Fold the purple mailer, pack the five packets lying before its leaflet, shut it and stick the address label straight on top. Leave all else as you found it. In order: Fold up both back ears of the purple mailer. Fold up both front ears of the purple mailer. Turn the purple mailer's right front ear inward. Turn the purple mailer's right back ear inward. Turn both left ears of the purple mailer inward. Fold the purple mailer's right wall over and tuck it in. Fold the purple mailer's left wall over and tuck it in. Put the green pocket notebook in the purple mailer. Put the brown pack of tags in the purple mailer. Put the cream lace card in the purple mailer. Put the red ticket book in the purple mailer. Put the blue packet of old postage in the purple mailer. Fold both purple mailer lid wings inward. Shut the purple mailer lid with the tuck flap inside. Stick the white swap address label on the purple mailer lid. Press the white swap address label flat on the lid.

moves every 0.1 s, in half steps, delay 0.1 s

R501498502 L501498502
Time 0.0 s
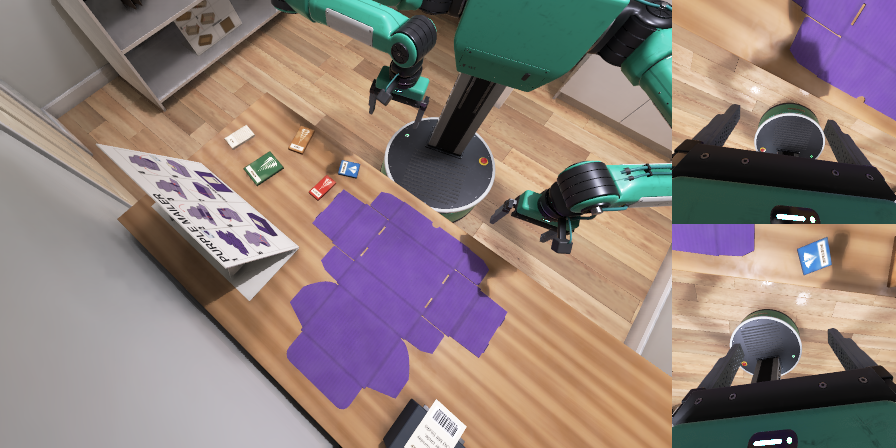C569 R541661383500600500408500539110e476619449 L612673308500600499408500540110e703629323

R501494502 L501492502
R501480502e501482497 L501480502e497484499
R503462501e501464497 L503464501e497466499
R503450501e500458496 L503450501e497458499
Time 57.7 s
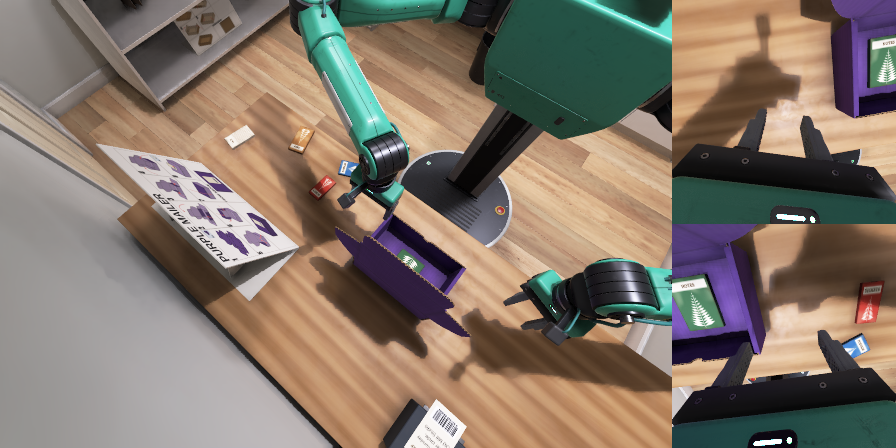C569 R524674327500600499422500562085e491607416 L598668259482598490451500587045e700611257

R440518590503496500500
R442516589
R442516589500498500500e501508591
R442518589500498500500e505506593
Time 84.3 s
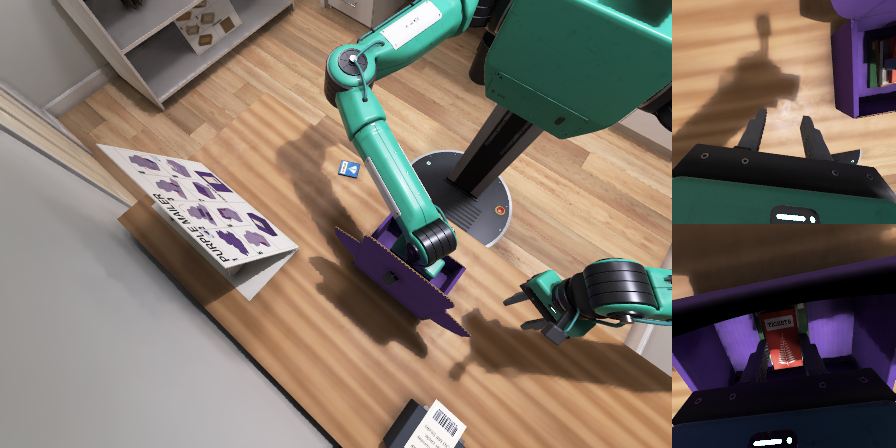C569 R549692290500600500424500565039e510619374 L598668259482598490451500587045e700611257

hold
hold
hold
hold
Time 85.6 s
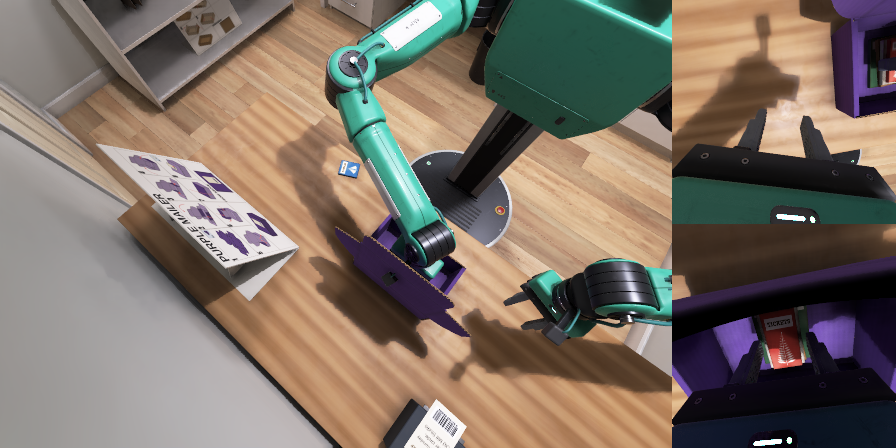C569 R548693290500600500424500565056e510619374 L598668259482598490451500587045e700611257

hold
R501452504
R498408510500502500529
R488400532498512501500e481442527
R478424561500522500500
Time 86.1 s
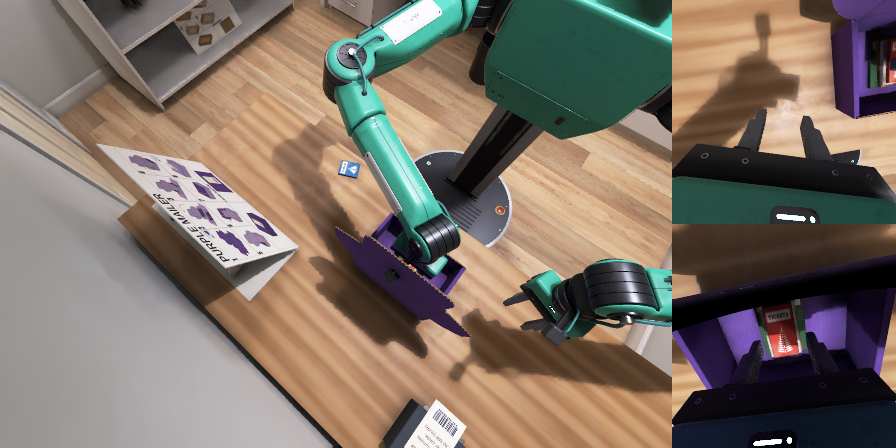C569 R548684291500600500425500566057e509614376 L598668259482598490451500587045e700611257

R465454582500532500500
R460480595499538498500
R459494600499538498500
R459498600502538499500
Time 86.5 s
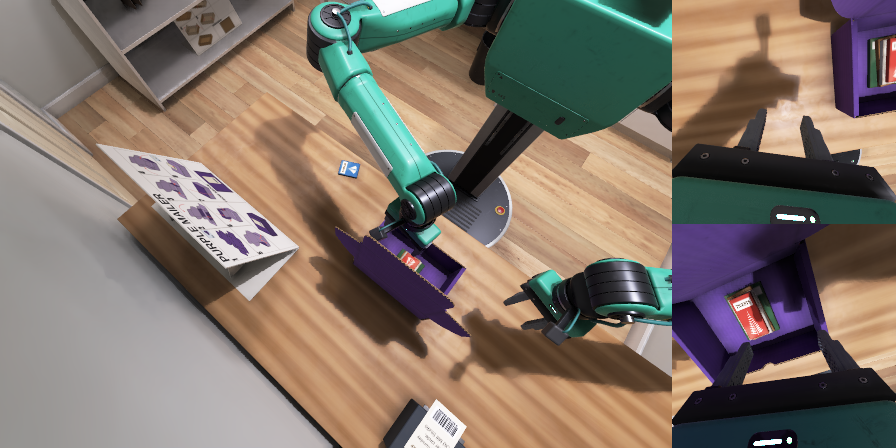C569 R542673306500600499440500580085e500607390 L598668259482598490451500587045e700611257

R461504599502540499500
R461510599502540499500e470500594
R459518597502538499500
R460524595500538500500
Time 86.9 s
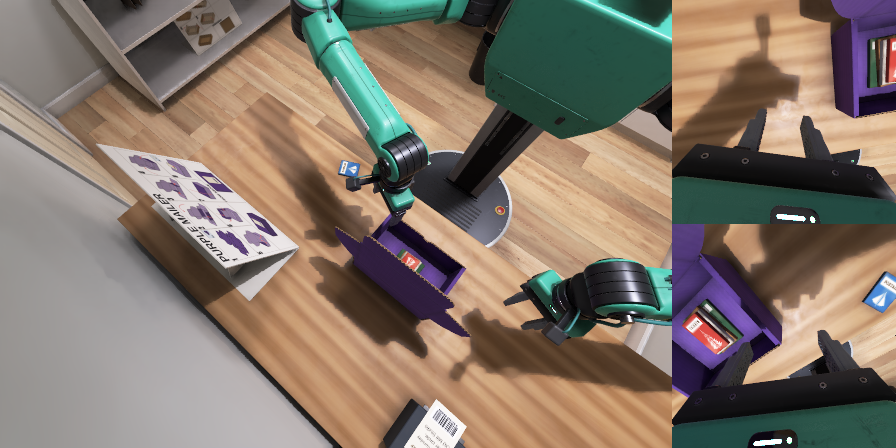C569 R533674327500600500466500594085e492607411 L598668259482598490451500587045e700611257

R460532595500538500500
R460532595502538499500
R458532593503538500500
R461532593501538502500e500512599
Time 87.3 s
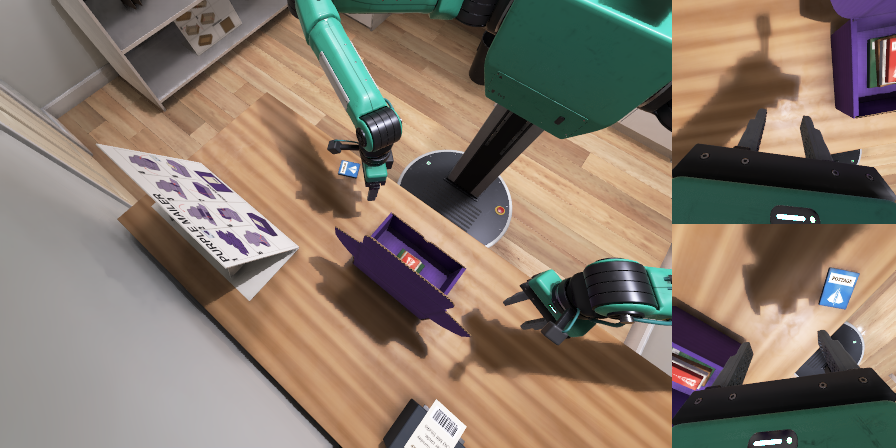C569 R524680347500600499493501600085e489610433 L598668259482598490451500587045e700611257

R461532593500538500500e508512599
R465528585500536500500
R479518555500524500500
hold
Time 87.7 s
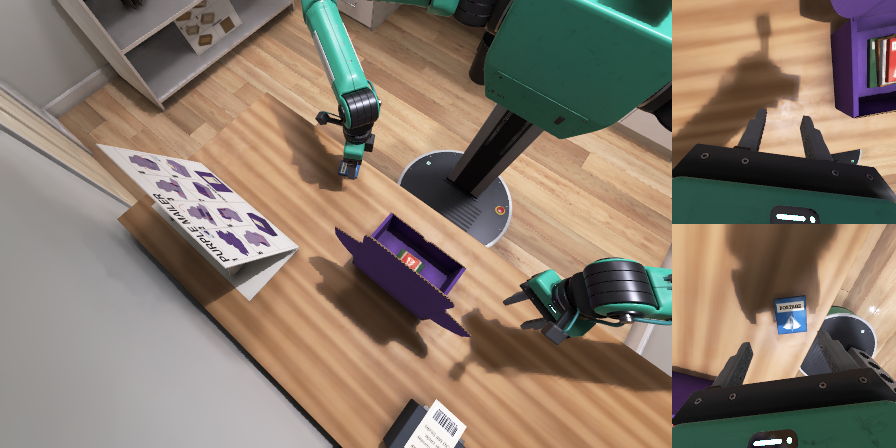C569 R515687366500600500521500598085e490613455 L598668259482598490451500587045e700611257

hold
hold
hold
hold
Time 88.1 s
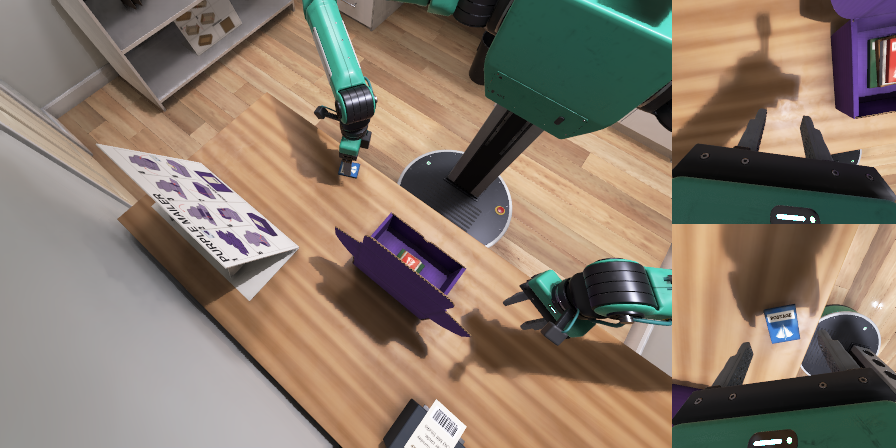C569 R514688368500600500525500597085e491614457 L598668259482598490451500587045e700611257

hold
hold
hold
R501530502
R500558503
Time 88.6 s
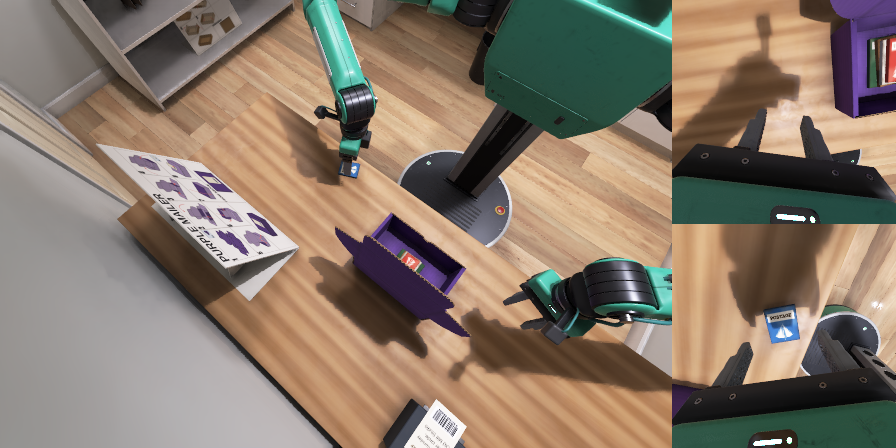C569 R514688368500600500525500597085e491614457 L598668259482598490451500587045e700611257

R498560504
R498544501
R501528502
R503516500
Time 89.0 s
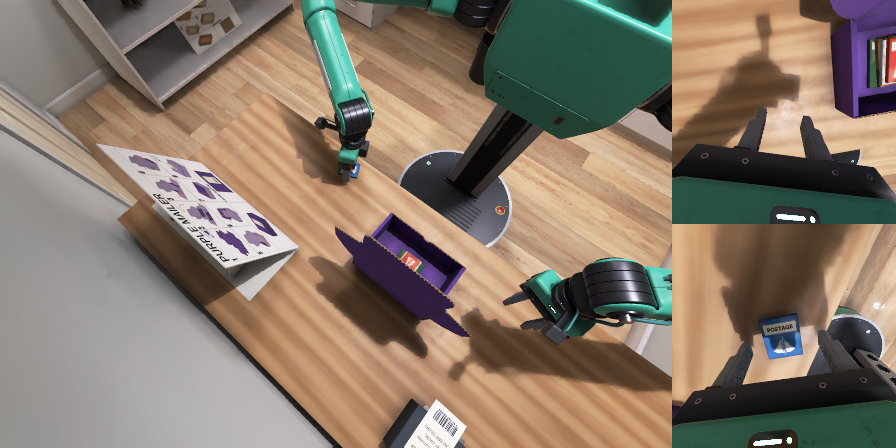C569 R513699368500600500525500597085e490618456 L598668259482598490451500587045e700611257

hold
R501500502
R501498502500500500460
R501498502500500500460
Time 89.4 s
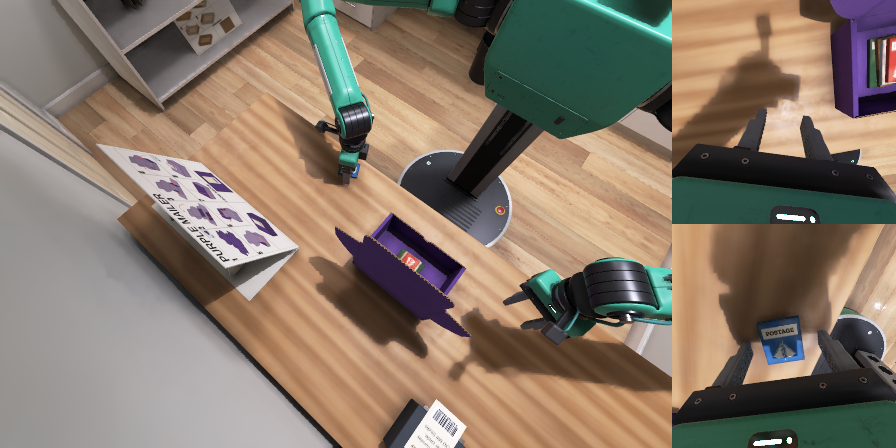C569 R513702368500600500525500597085e490619455 L598668259482598490451500587045e700611257

R501498502500500500466
hold
hold
hold
R501498502500500500494
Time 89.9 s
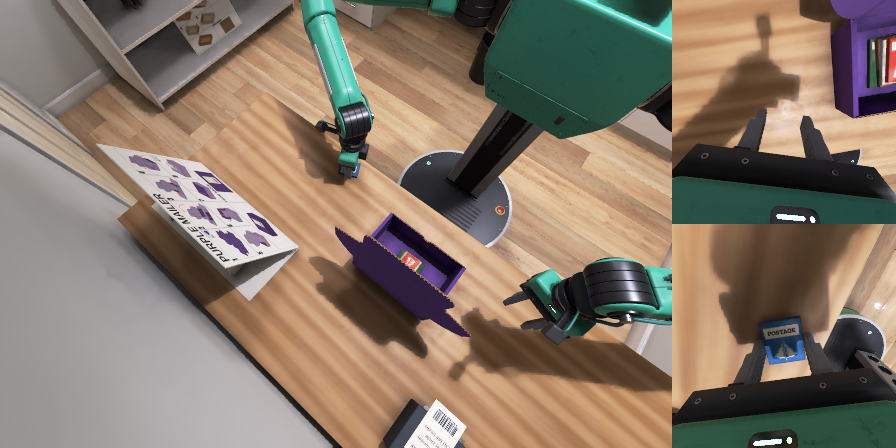C569 R513702368500600500525500597049e490619455 L598668259482598490451500587045e700611257

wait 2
R501488502
R502470499
R507438489500496500500e498474491 Le497500500
R512416477500490500500e496464483
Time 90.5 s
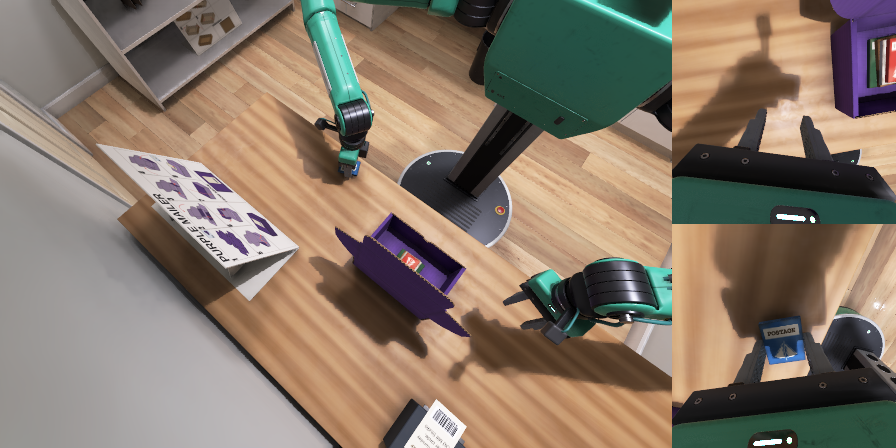C569 R513697368500600500525500597049e490618456 L598668259482598490451500587045e700611257

R525422452501478502500e493470446
R537444426501468502500e490476411
R543460411500464500500e493480396
R542464407500462500500
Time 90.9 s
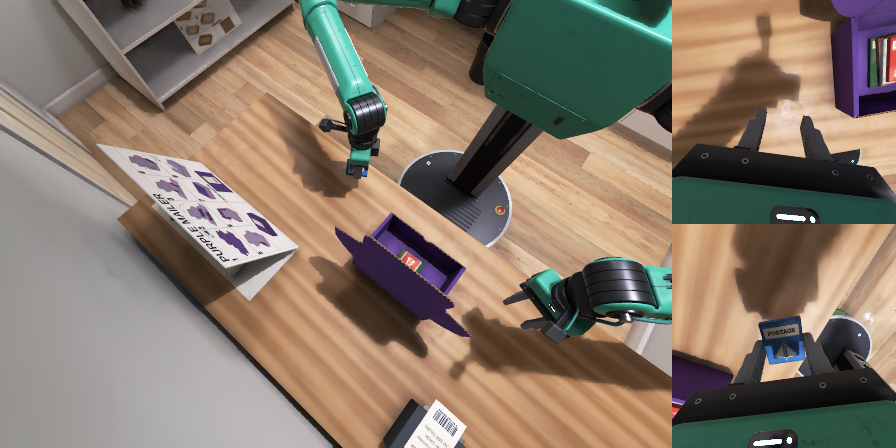C569 R519683356500600500507500600049e489612446 L598668259482598490451500587045e700611257

R543468411500462500500
R541468413500462500500
R541470413497462500500
R541472410497462500500
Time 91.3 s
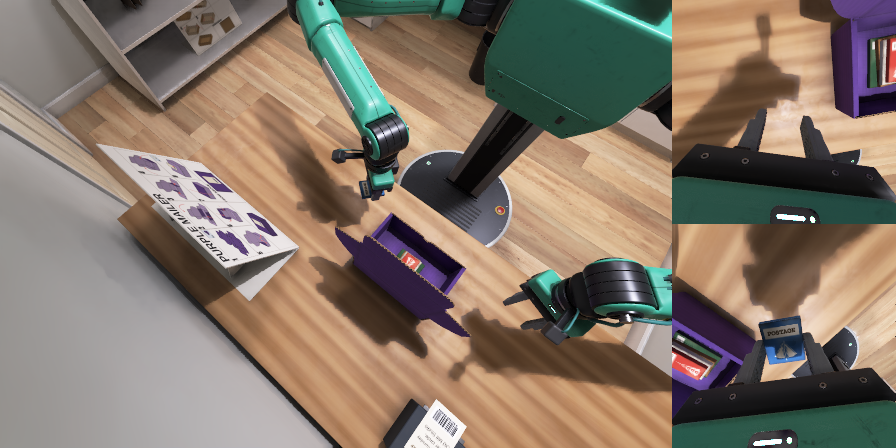C569 R527677339500600501482499598049e490608424 L598668259482598490451500587045e700610257

R541478410500462500500e526488401
R543486408500462500500
R542492407498462501500
R539496407498464501500
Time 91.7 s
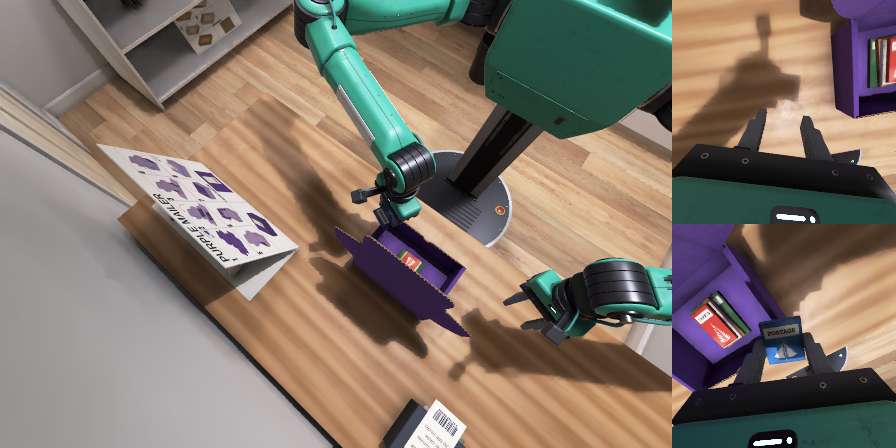C569 R537672316500600501452499588049e495606403 L598668259482598490451500587045e700610257

R540500408498464501500
R540508411498464501500
R533526422499468498500
R525550440499474498500
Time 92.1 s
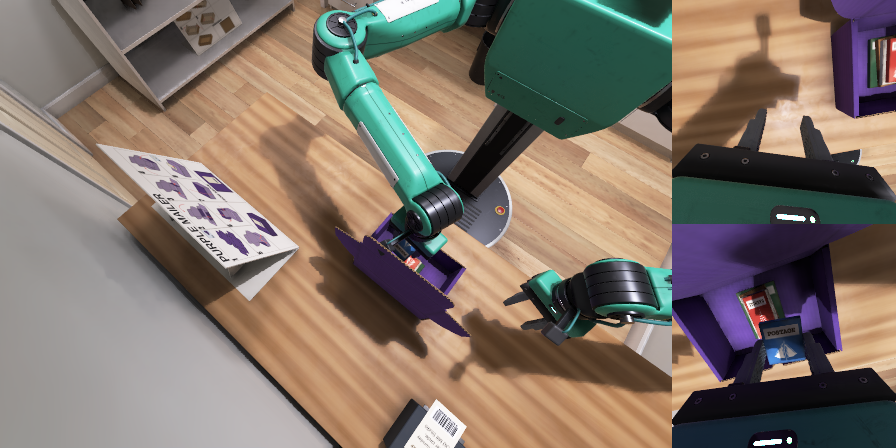C569 R546674296500600501430499572049e505608383 L598668259482598490451500587045e700610257

R512570468498486501500
R502578493
R498558504e505528493
R498532504497500500517
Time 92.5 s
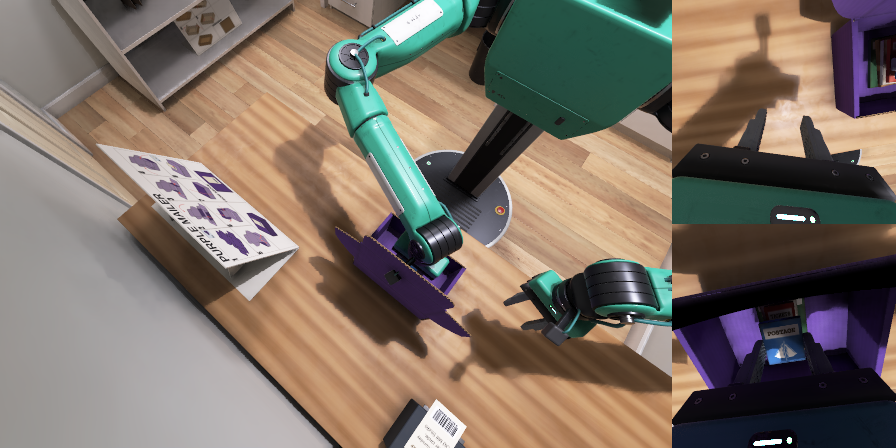C569 R549689290500600501424499565049e510616374 L598668259482598490451500587045e700610257

R500512503
R498504504500500500500
hold
hold
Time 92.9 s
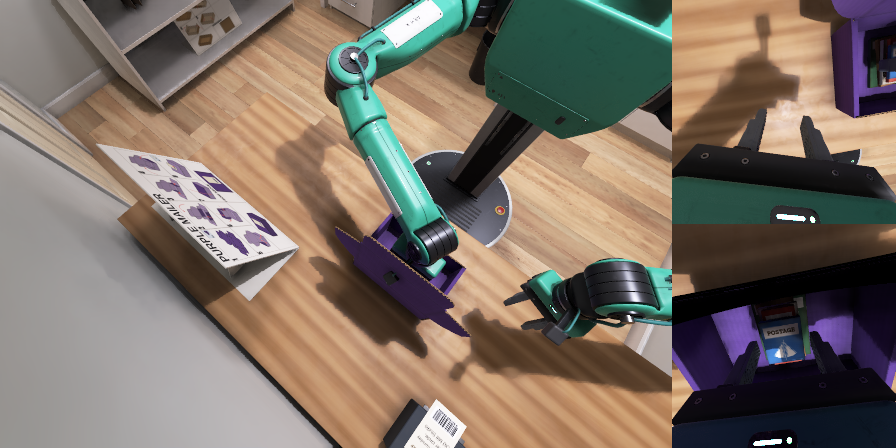C569 R549691290500600500424500565066e510617374 L598668259482598490451500587045e700610257

hold
hold
hold
R498498504
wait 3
R500454503 L483486504498508510519
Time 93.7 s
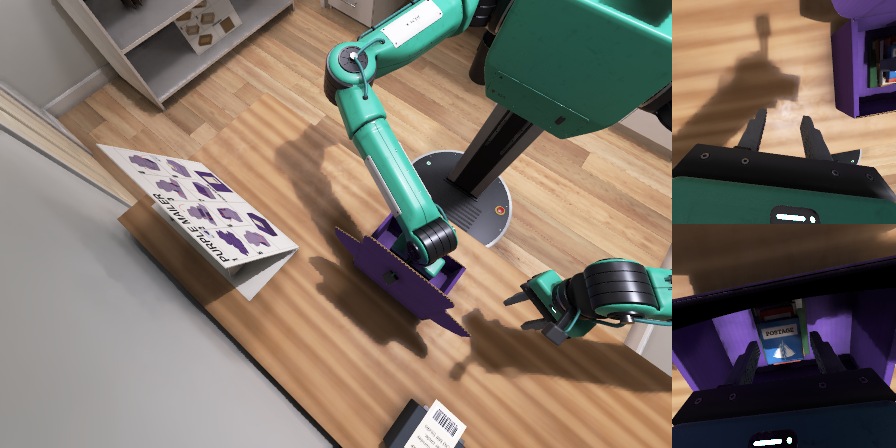C569 R548691290500600500424500565066e510617374 L598668259482598490451500587045e700610257

R495408507498498501500 L467472507494516518500
R480392517494488502500 L461466510493520522500
R466406529491476502500 L459466511493520522500
R450424537490470503500 L458468509494520521500
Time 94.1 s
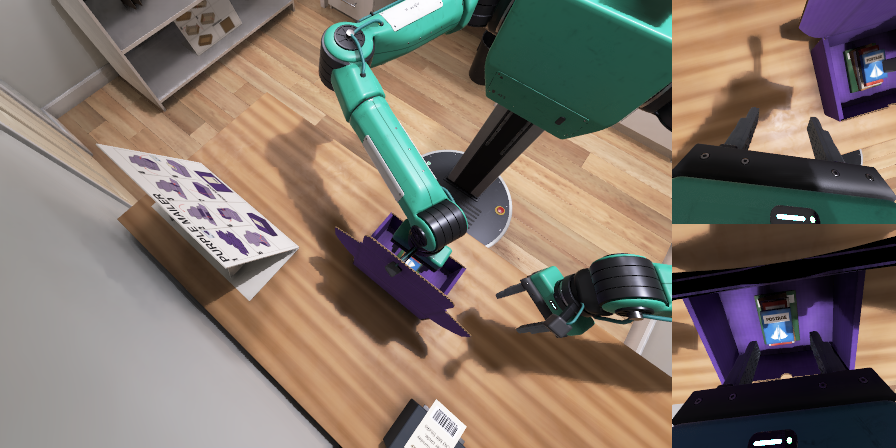C569 R546674292499600497420501560066e508610378 L592663260468594489462498592064e701610257

R446440541488468505500 L457468508494520521500
R444448542488466505500 L458468507494518524500
R446448541488464505500 L460468508494518524500
R446448541487464506500 L460466505494520524500
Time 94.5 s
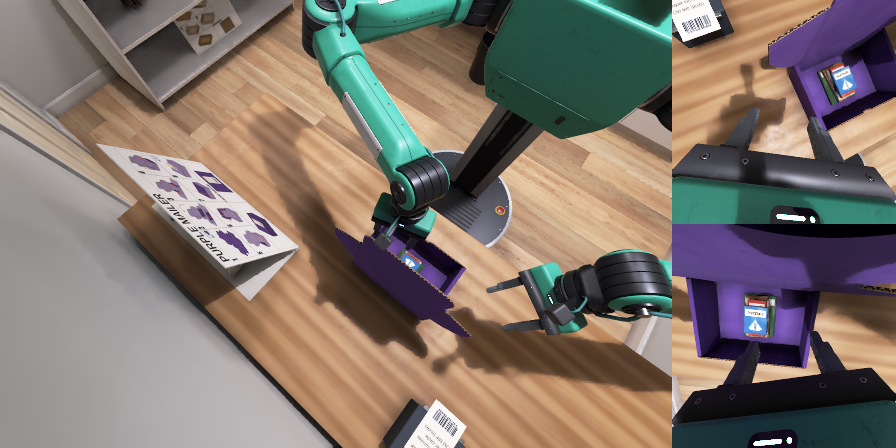C569 R534661300497599488408502538066e500603392 L583656261452587490476498597064e701611257

R444448539487466506500 L455468499494520521500
R437448530488466505500 L446468488494518521500
R428452514488468505500e486490551 L440470475494514518500
R424462478493480504500e495492525 L438476458496508511500e455500494
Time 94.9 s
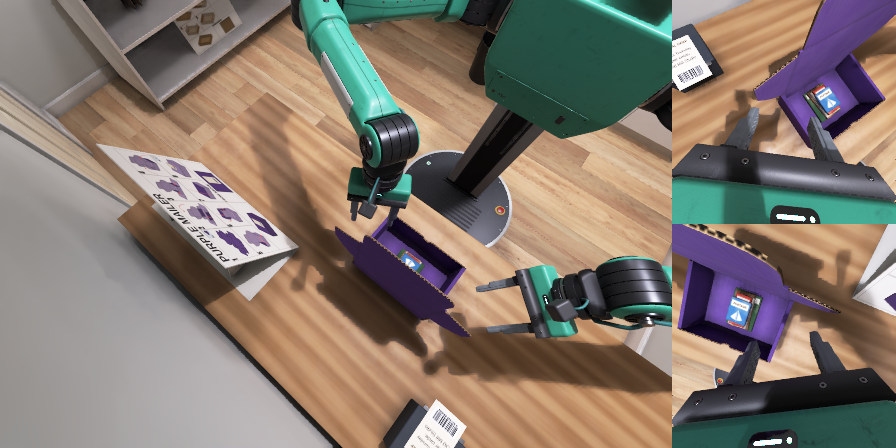C569 R523651307497598478401501516066e494601408 L574650260440580494488499599064e699613257

R429476450497492503500 L446486449498504504500e454496495
R458490457 L469494463
R487498482 L492498488
R503498500498500501500
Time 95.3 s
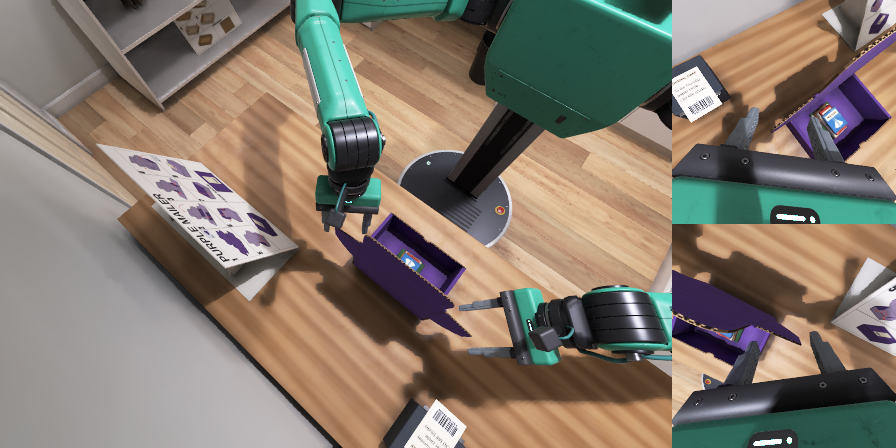C569 R508646299499597475400500507066e494599407 L563647250436577496493500600064e690612256

hold
hold
hold
hold
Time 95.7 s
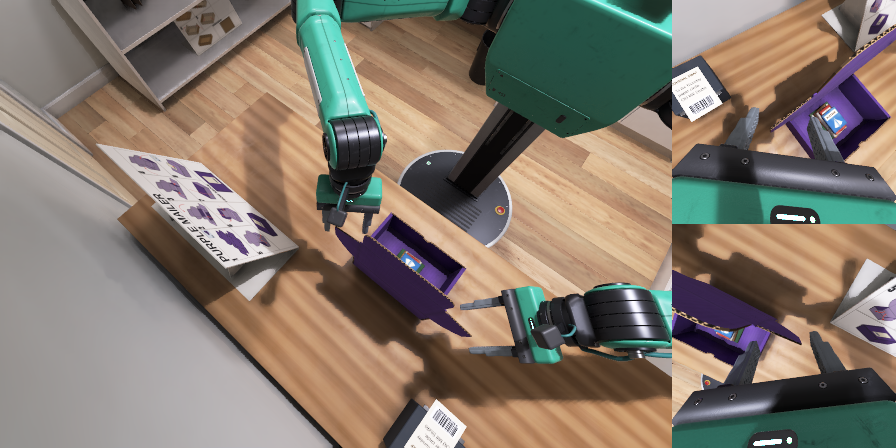C569 R509646300498597474400500506066e494599407 L563647251436577495493500600064e690612256

R502500499 L500500503
hold
hold
hold
R501520502502500499500 L500532500
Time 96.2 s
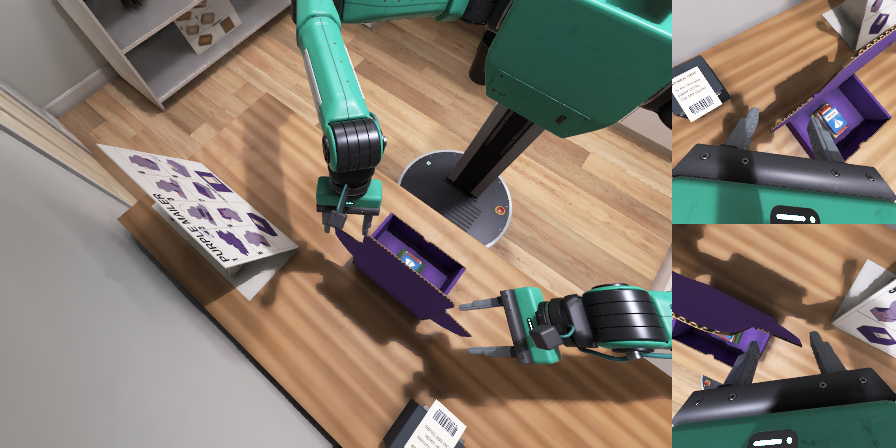C569 R509646299498597474400500506066e494600406 L563647251436577495492500600064e690612256

R500540500502500499494 L500560500502500499496
R498544501502500499500 L500560500
R498532501500500500475 L500536503501500502476
R501518504 L501518504
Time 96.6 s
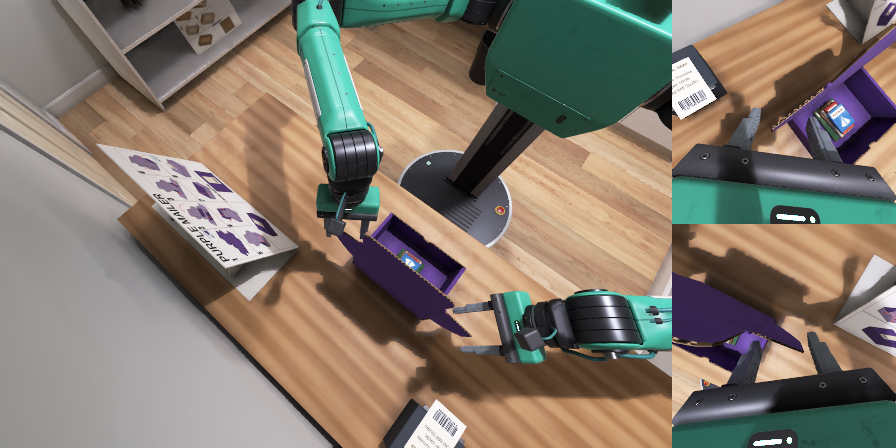C569 R508653299499597475400501506060e494603406 L562657250437577496493499600060e690617256

R504506505500500500486 L504506505500498500486
R508502509 L508502509499490498500
R513502512500502500493 L511500517499480498495
R519502516500508500500 L512498524500474500500
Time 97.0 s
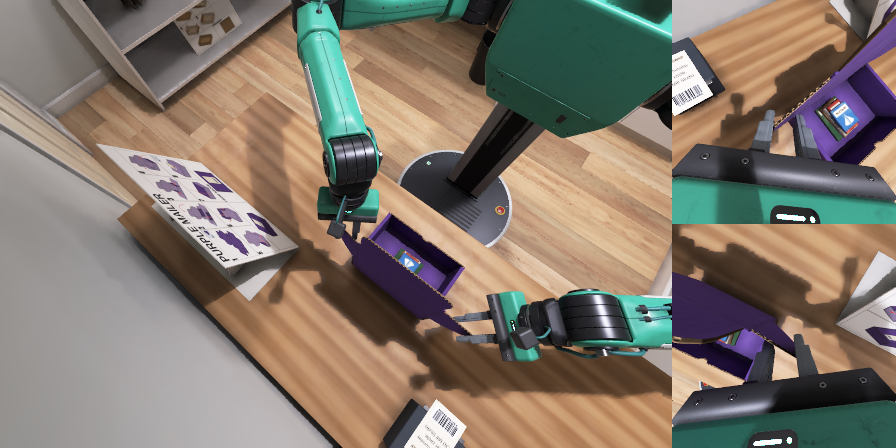C569 R509655299499597475400500506026e494604406 L563660251437577494489499599025e691618256

R521500516500516500494 L511498528500470500494e494488500
R525500511500524500500 L507498530500468500500
R526498509500530500496 L506496532500466500495
R528498505500532500500 L502496533500466500500
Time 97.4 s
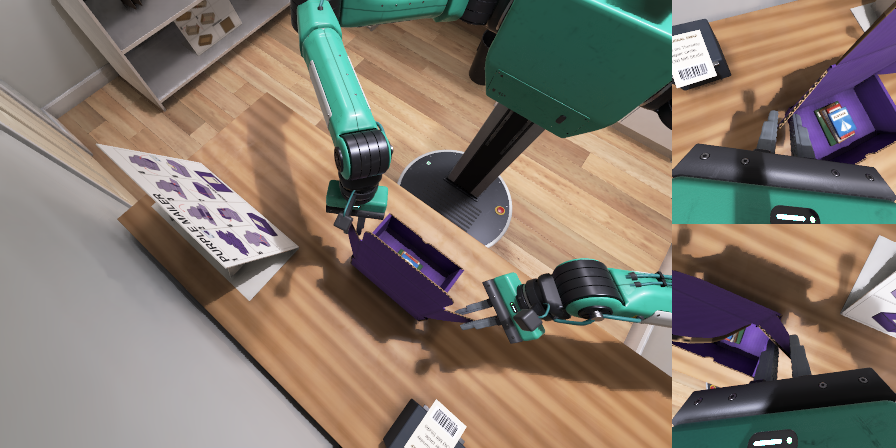C569 R513656302496597476401500517016e494603407 L565660256440577480469500595016e691616256

R528498502498534501496 L496496532500468500496
R530498498498534501500 L490496532500468500500
R526498496500534500497 L491496529497466500497
R525498492500534500500e512490471 L488496529497464500500
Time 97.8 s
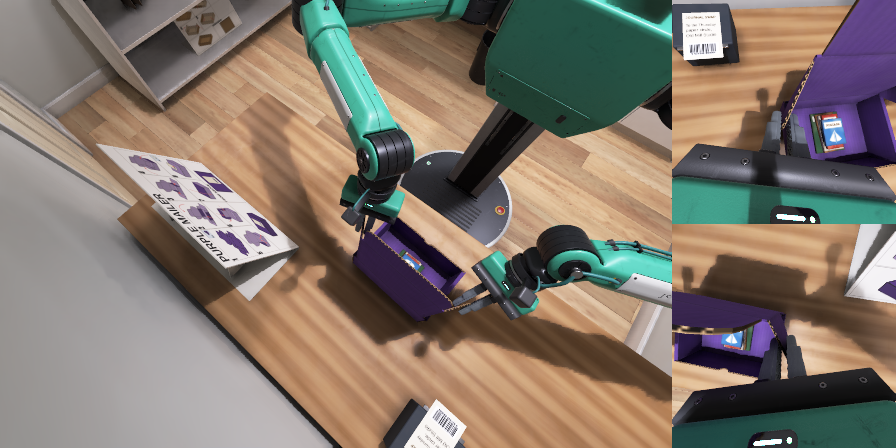C569 R519656303490597477409500540008e495601405 L565660262446577467447499584009e683616256

R522498492500536500500e516486466 L487498524500464500500
R518498493500534500500 L487498519500466500500
R513498494500528500500 L490498513499472498495
R507498496500516500500 L495498507499484498500
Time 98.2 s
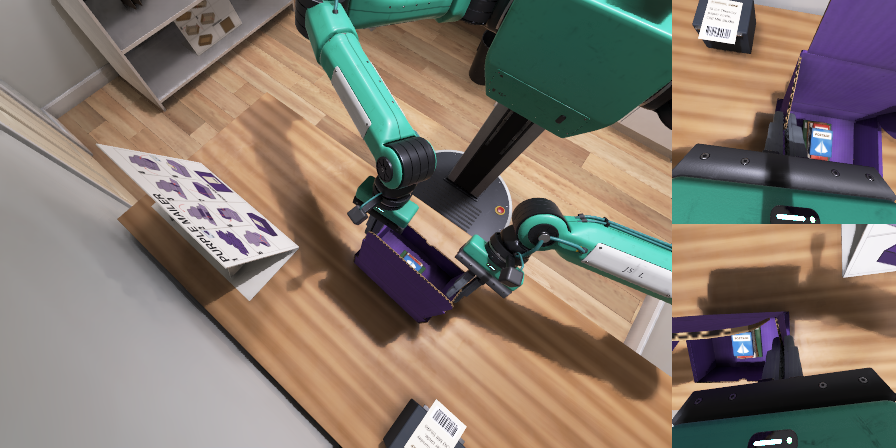C569 R523656301485597480420500560003e497599399 L562660267455577455429499570004e671616256

L500498503500494500500
hold
hold
hold
Le497492500
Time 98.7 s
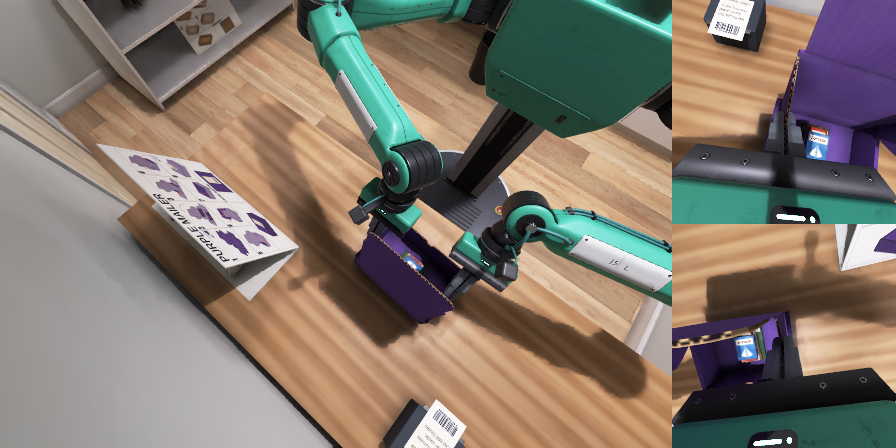C569 R524656300483597482426500568003e498598397 L561660268460577450422500562002e667616257

R503496503 L501496504
hold
R503496503
hold
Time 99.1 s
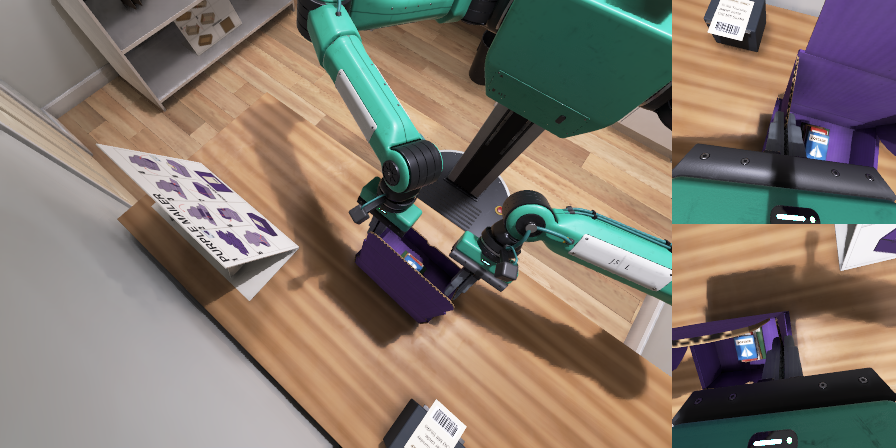C569 R524655300483597482426500568003e498598397 L561659268460577450422500562002e667615257

hold
R511502509491500511500 L509506508489500509500
R520508520480500520500 L516514515480500520500
R524512525475500524500 L520518520475500524500
R522512523475500524500 L518516519477500522500
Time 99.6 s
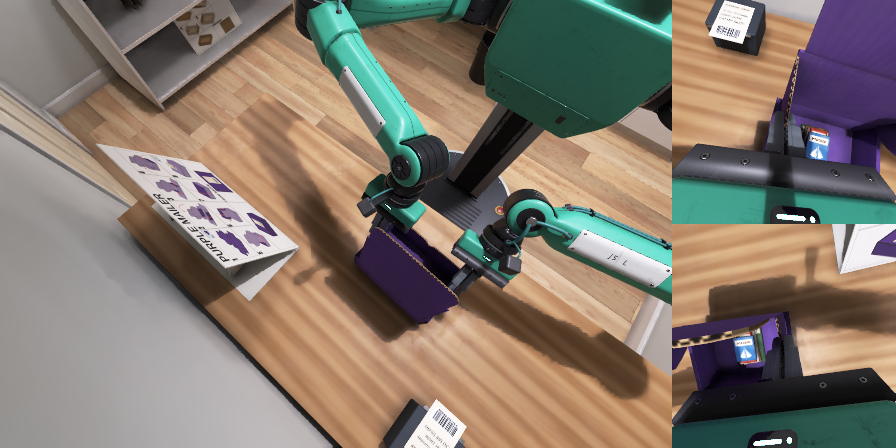C569 R525656301478595478426499568003e497598400 L562661269457573447422499562002e669617257

R520514520477500522500 L516520515477500522500
R520518520477500522500 L514522514477500522500
R520520520477500522500 L514524514477500522500e501534504
R518520519478500524500 L513524515477500522500
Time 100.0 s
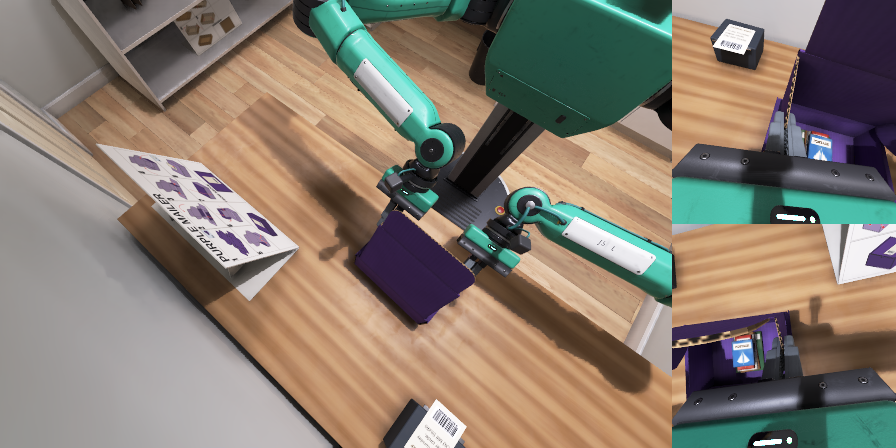C569 R530660306461583459426499568003e496599403 L566665273444551434422496563002e672625257

R518522519478500524500 L512526514477498522500
R516522515478500521527 L510526512478500521500
R511512509485500513500 L506516508486500512500
R505502506
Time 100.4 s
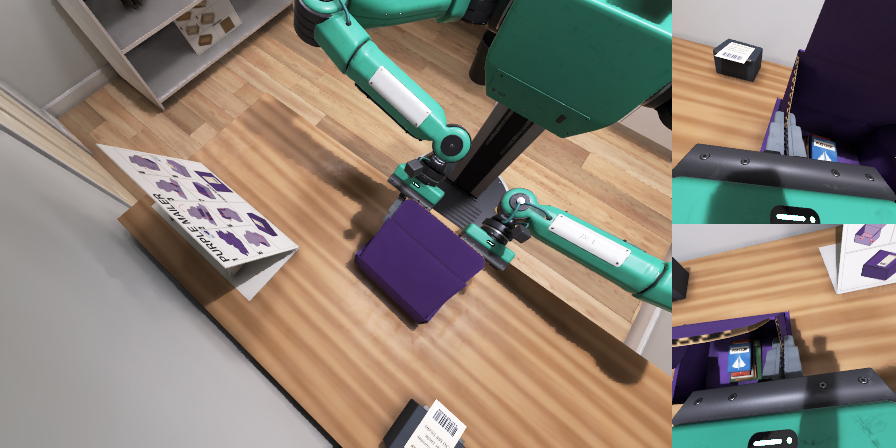C569 R533665310448567447427498568004e496603401 L568670275437529428423494564002e672634258

hold
R502494506 L501498502500500500500
R522472523
R538452544499502498540
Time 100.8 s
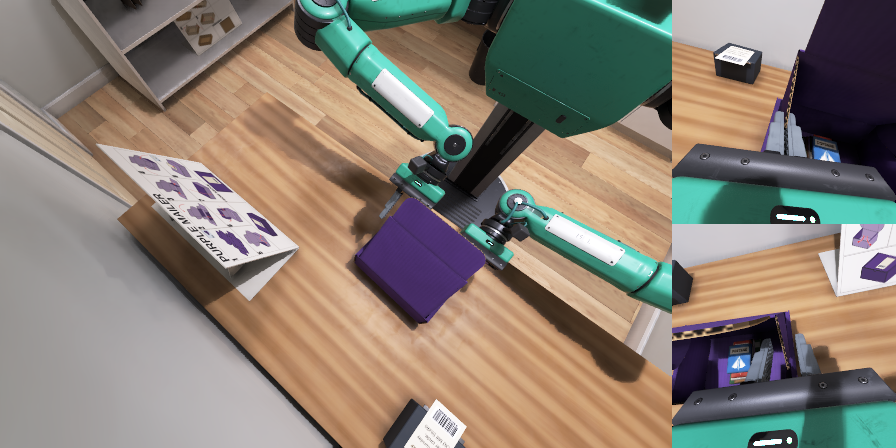C569 R534665311447564445427498568030e496604401 L569671275437526427423494564002e672635258

R520456551498510488500e494478526
R490472550497518479500e485490550
R472482547495522473500
R471482543494524471500
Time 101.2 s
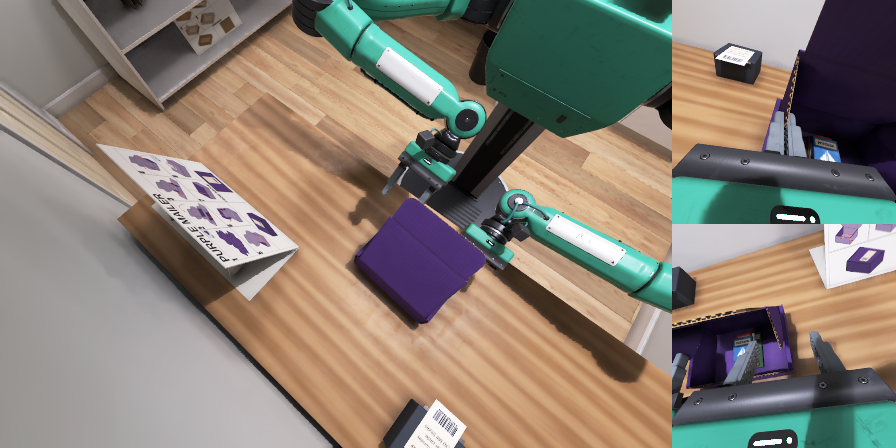C569 R537657320449568448432505573070e494600407 L569671275437527427423494564002e672635258

R475474532495526473500
R478468521496526474500
R481460506498526476500
R482454491498526476500
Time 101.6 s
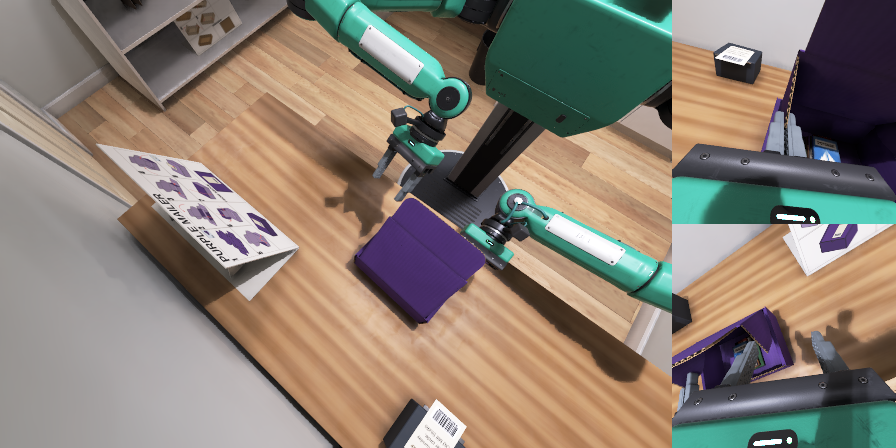C569 R531652327454576454449520584070e491600419 L569671275437527427423494564002e672635258

R486448483498526476500
R487448482498528476500
R490450479498528476500
R492456478497526479500
